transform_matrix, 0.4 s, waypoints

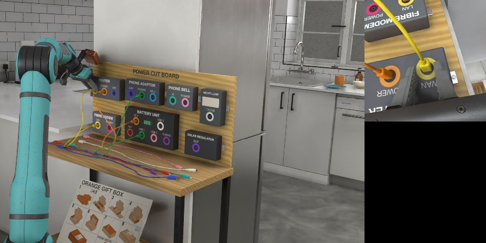R 681 605 242, 70 10 -71, -15 99 0, 27. Camera -524 -1260 545, 68 71 -20, 72 -69 4
matrix: -0.698 -0.148 0.701 0.681 -0.106 0.989 0.103 0.605 -0.708 -0.003 -0.706 0.242; gripper: 0.027

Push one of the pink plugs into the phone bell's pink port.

matrix: -0.705 -0.115 0.699 0.633 -0.081 0.993 0.082 0.589 -0.704 0.001 -0.710 0.270
